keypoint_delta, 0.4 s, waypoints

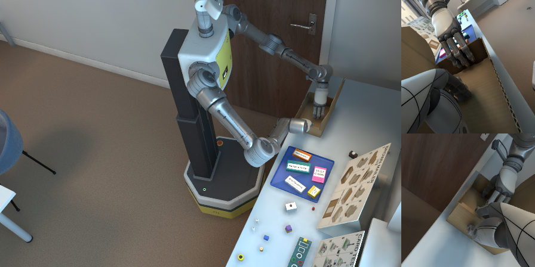R 276 1774 1272, 0 100 -2, 49 2 87, 5, tips 26 84 118, 30 106 132, 6 106 140, -18 106 134. L 385 1788 1436, 0 100 0, 23 0 97, 73, tips 11 -6 134, 25 -95 136, 7 -94 135, -11 -97 131. Base. Camera 2587, -12 79 60, 99 15 0

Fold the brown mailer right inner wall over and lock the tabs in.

R504501484485496479499501502t501505498i502517495m500525494r498519495 L500503491497500500500500499t500499499i500501500m500498500r500500500 B500500500
